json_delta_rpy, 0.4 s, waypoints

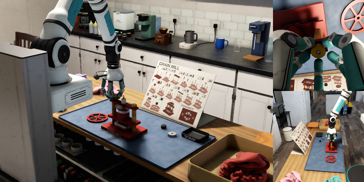R 521 117 180, 0 0 -100, 94 35 0, 34, tips 0 -25 147, 24 -8 146, 15 21 147, -15 20 146, -23 -7 146. Base. Camera -710 -1021 804, 73 59 -34, 63 -78 0

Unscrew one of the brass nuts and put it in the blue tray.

{"arm": {"position": {"x": 0.6, "y": -0.4, "z": 0.1}, "rotation": {"roll": -0.2, "pitch": 0.0, "yaw": -48.1}, "thumb": {"thumb_x": 0.0, "thumb_y": 0.1, "thumb_z": 0.0}, "index": {"index_x": 0.1, "index_y": 0.0, "index_z": 0.0}, "middle": {"middle_x": 0.6, "middle_y": -0.6, "middle_z": -0.5}, "ring": {"ring_x": 0.0, "ring_y": 0.1, "ring_z": 0.0}, "little": {"little_x": -0.6, "little_y": 0.1, "little_z": 0.4}}}
